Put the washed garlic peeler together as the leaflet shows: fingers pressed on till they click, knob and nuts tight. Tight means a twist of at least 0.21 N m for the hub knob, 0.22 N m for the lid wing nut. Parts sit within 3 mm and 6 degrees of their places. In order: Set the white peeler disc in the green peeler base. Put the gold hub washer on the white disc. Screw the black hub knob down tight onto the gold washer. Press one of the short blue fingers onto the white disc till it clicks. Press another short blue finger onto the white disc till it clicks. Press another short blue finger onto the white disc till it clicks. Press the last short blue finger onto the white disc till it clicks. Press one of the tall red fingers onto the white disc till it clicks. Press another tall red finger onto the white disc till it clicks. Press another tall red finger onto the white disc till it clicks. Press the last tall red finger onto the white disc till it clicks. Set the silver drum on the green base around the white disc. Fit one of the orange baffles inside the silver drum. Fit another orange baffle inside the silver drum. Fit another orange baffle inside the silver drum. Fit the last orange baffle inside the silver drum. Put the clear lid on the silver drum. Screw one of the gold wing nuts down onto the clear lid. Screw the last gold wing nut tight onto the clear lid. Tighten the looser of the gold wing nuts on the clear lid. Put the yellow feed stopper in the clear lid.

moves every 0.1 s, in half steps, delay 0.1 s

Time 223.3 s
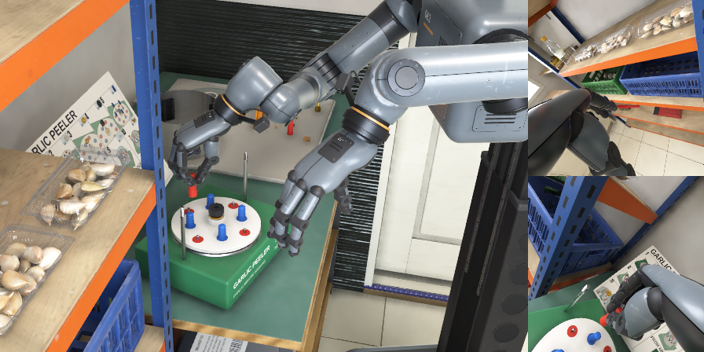C532 R472684530493600500404493474001t517538623i524552623m506560625r486543556e536664615 L521640447500600501581500559096t517513622i529394623m506393625r482393621e629579451

R504546493t504527487i499491496m500479488
R500530502t504524489i499493497m500480489
R500512502t503520492i500495498m500482491
hold
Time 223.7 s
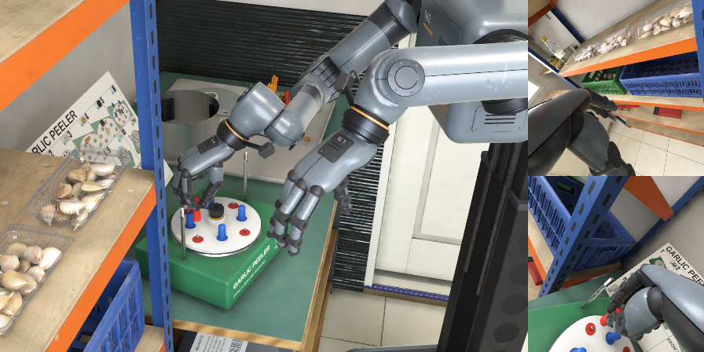C532 R473692528493600499404493473001t517538623i524552623m506560625r486543556e538666615 L520640447500600501581500559096t517513622i529394623m506393625r482393621e629579451

Rm500482490
hold
hold
R502518498504500501500e493492503
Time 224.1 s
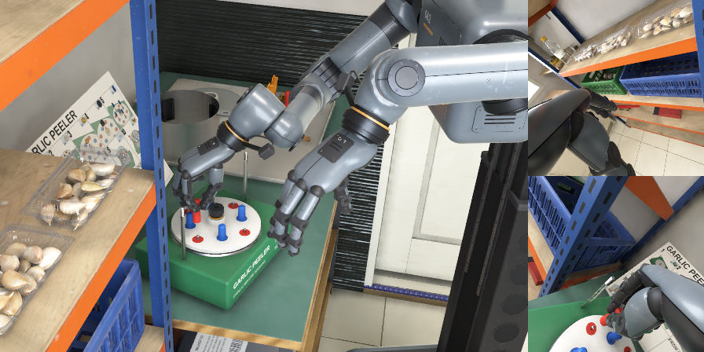C532 R473692528493600499404493473002t517537623i524552623m506560625r486543556e538666615 L520640447500600501581500559096t517513622i529394623m506393625r482393621e629579451

R503536495508500502500e487486505
R503538497505500503500e491492502
R502534498
R500526500500500500500
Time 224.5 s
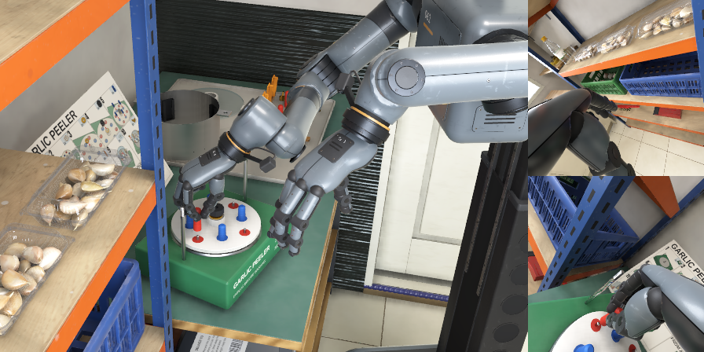C532 R474698527492600503404493473002t517537623i524552623m506560625r486543556e536664616 L520640447500600501581500559096t517513622i529394623m506393625r482393621e629579451

R500520500
R502518500
R502520500i500496498m500482490
R500520500
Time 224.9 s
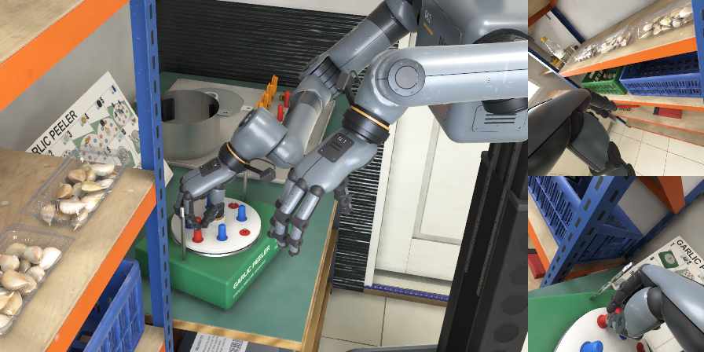C532 R474703527491600502404492473002t517537623i524552623m506560625r486543556e538666616 L520640447500600501581500559096t517513622i529394623m506393625r482393621e629579451

R500528502t504524489i500495498m500480489
R499528504t504527487i499493497m500479488
Rt505531484i499488494m500482491
R500518502
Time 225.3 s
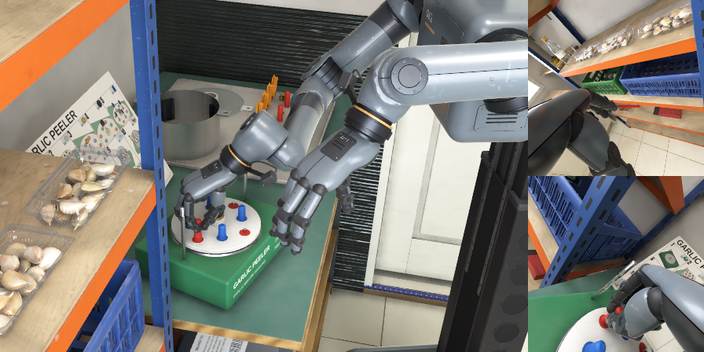C532 R474704527490599502404491473001t517538622i524552623m506560624r486543556e538666616 L521640447499600500581500559096t517513622i529394623m506393625r482393621e629579451

R500510502
R498500502
R500492502
R500492502
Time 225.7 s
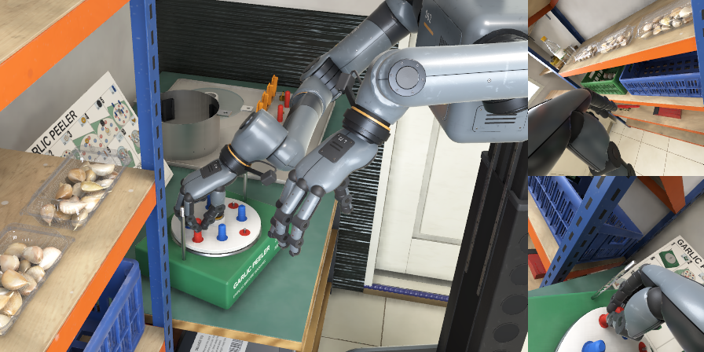C532 R474704527491600503404492473001t517539622i524552622m506561624r486543556e538666616 L521640447500600501581500559096t517513622i529394623m506393625r482393621e629579451

hold
hold
hold
Rt503524489i499491496m500485493
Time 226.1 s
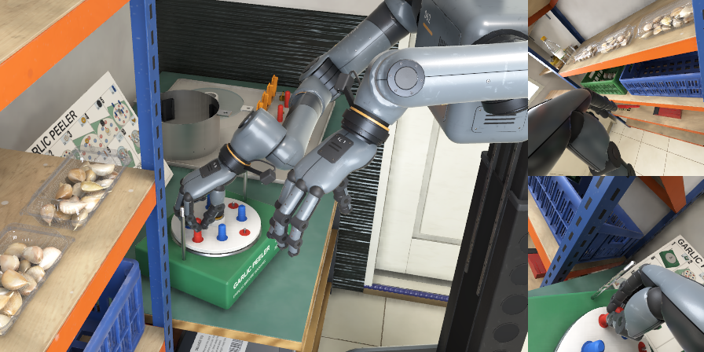C532 R474703527492600503404493473001t517538622i524552623m506561625r486543556e538666616 L520640447500600501581500559096t517513622i529394623m506393625r482393621e629579451

R500492502t501508497i500497499m500495498 L500500502
Rt500499500i500501500m500501500
Rt500499500i500501500m500501500
Rt500499500i500502500m500501500
Rt500499500i500502500m500502500
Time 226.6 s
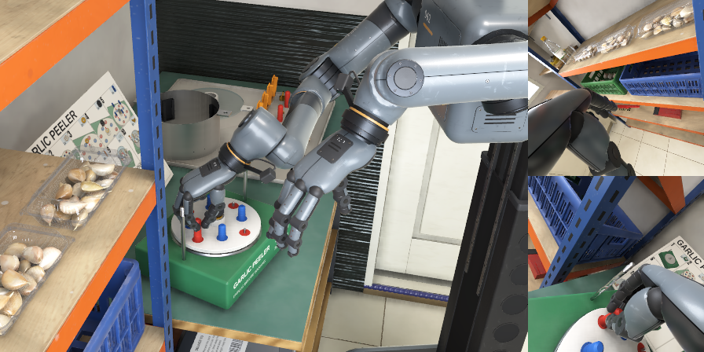C532 R474703527492600502404492473006t517536623i524553623m506563625r486543556e538666616 L520640447500600501581500559096t517513622i529394623m506393625r482393621e628579451

Rt500494500i501507500m500505499r500499502
Rt500491500i501512501m500506499r500499505
Ri501514501m500503499r500498506
R502502498t500496501i501508501m500499500r500498506
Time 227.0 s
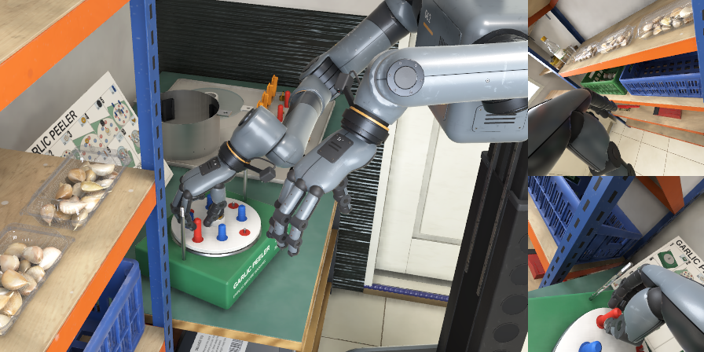C532 R473702528491600503404492473023t517528623i525566624m506569624r487541561e538666616 L520640447500600501581500559096t517513622i529394623m506393625r482393621e628579451

Ri500501501r500499505
Rr500500504
R500494500
R500472500
